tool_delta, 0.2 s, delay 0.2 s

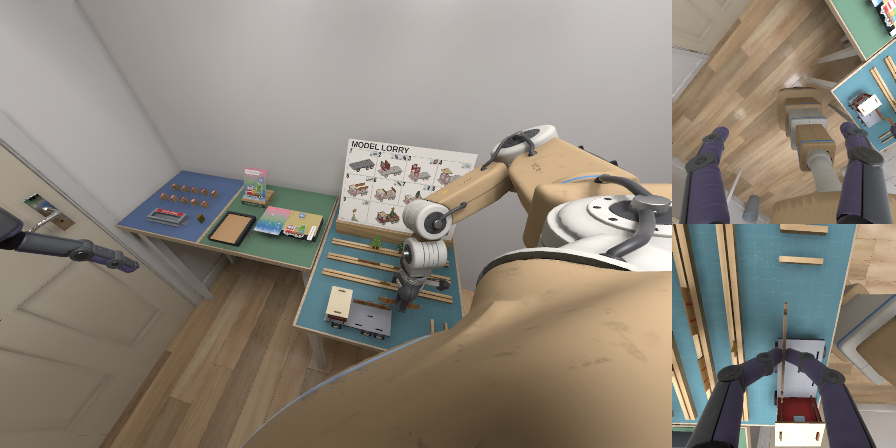R 178 613 258, 0 100 -1, -23 -1 -97, 0, tips 0 -8 145, 0 6 146. L -345 263 118, 0 100 0, 81 0 59, 126, tips 0 75 146, 0 -74 147. Base. Head -36 48. Camera 1569, 0 75 67, 100 0 0

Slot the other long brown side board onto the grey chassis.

R439557517499500500501t500511495i500482491 L500500500500500500500 B500500500 E500500
